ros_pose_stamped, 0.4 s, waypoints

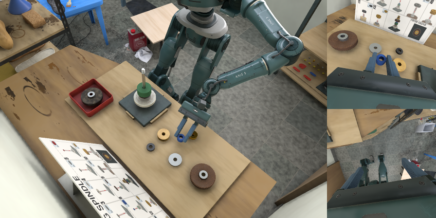R 368 -194 261, 0 0 -100, 0 -100 0, 110. L 603 389 66, 86 9 -51, 10 -100 0, 27. Base. Camera 975 597 857, -44 -35 -83, -66 75 3
right_pose: {position: {x: 0.3685, y: -0.1939, z: 0.2605}, orientation: {x: -1.000, y: 0.000, z: 0.000, w: 0.000}}
right_gripper: {position: 0.1100}
left_pose: {position: {x: 0.6034, y: 0.3886, z: 0.0661}, orientation: {x: -0.866, y: -0.043, z: -0.497, w: 0.025}}
left_gripper: {position: 0.0269}
base: {forward: 0.0000, left: 0.0000, turn_left: 0.000}

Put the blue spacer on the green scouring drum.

right_pose: {position: {x: 0.3685, y: -0.1940, z: 0.2605}, orientation: {x: -1.000, y: 0.000, z: 0.000, w: 0.000}}
left_pose: {position: {x: 0.5847, y: 0.2899, z: 0.1791}, orientation: {x: -0.867, y: 0.004, z: -0.498, w: 0.000}}
left_gripper: {position: 0.0191}
base: {forward: 0.0002, left: 0.0002, turn_left: 0.000}
